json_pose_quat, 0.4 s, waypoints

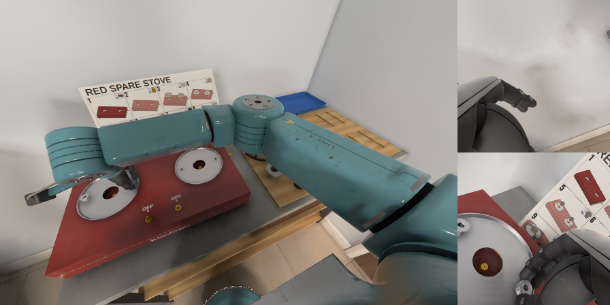R 503 127 918, 0 0 -100, 100 7 0, 17, tips 15 30 124, 25 61 126, 6 62 125. L 543 513 1007, 0 0 -100, -95 -31 0, 96, tips 15 12 123, 24 -102 126, 6 -107 125. Base. Head -23 46. Camera 179 -31 1276, 64 -27 -72, -39 -92 0
{"right": {"position": [0.503, 0.127, 0.918], "rotation": [0.002, -0.682, -0.731, 0.001], "gripper": 0.017, "thumb": [0.015, 0.030, 0.124], "index": [0.025, 0.061, 0.126], "middle": [0.006, 0.062, 0.125]}, "left": {"position": [0.543, 0.513, 1.007], "rotation": [0.001, 0.809, -0.587, 0.000], "gripper": 0.096, "thumb": [0.015, 0.012, 0.123], "index": [0.024, -0.102, 0.126], "middle": [0.006, -0.107, 0.125]}, "base": [0.000, 0.000, 0.000], "head": [-0.398, 0.799]}

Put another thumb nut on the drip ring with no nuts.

{"right": {"position": [0.496, 0.098, 0.943], "rotation": [0.002, -0.655, -0.756, 0.000], "gripper": 0.024, "thumb": [0.015, 0.027, 0.124], "index": [0.024, 0.067, 0.125], "middle": [0.007, 0.066, 0.125]}, "left": {"index": [0.024, -0.106, 0.124], "middle": [0.007, -0.107, 0.125]}, "head": [-0.396, 0.800]}
